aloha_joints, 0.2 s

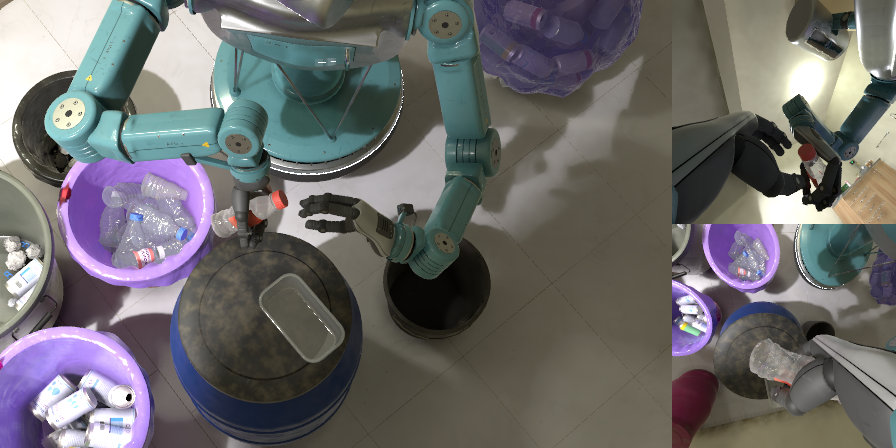R joints 113 21 -69 114 71 -100 -85, 600 -42 812, 87 4 -49, -49 23 -84, 0, tips 16 37 121, 21 59 122, 4 41 122. L joints 53 21 -15 100 135 -63 -76, 558 58 849, 5 -98 -19, 12 19 -97, 41, tips 15 -19 125, 24 -75 125, 6 -75 126. Torso joints 21. Camera 1076 81 2366, -32 1 -95, -11 99 5
[0.929, 0.369, -0.255, 1.752, 2.357, -1.100, -1.333, 0.43, 0.015, -0.019, 0.125, 0.024, -0.075, 0.125, 0.006, -0.075, 0.126, 1.981, 0.358, -1.209, 1.993, 1.232, -1.737, -1.484, 0.00, 0.016, 0.037, 0.121, 0.021, 0.059, 0.122, 0.004, 0.041, 0.122, 0.021]

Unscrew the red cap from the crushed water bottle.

[0.903, 0.409, -0.267, 1.803, 2.358, -0.998, -1.194, 0.43, 0.015, -0.019, 0.125, 0.024, -0.075, 0.125, 0.006, -0.075, 0.126, 2.066, 0.312, -1.292, 1.933, 1.287, -1.772, -1.387, 0.00, 0.016, 0.045, 0.119, 0.021, 0.052, 0.120, 0.005, 0.036, 0.120, 0.020]
